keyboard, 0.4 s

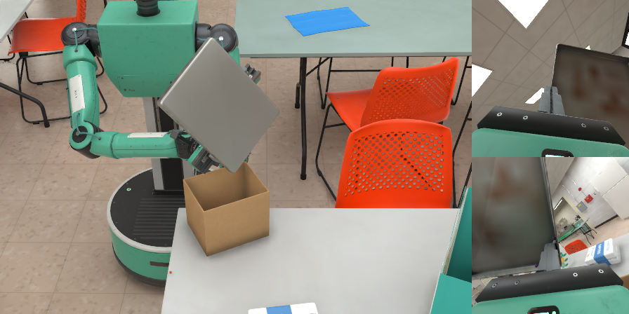R -55 979 1319, 54 -32 -78, -60 50 -62, 0. L -7 782 1436, -2 -79 -61, -60 50 -62, 3. Camera 1275, -2 59 80, 100 3 0

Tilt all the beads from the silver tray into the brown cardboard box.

R> d10 f18 w10 L> d1 x3
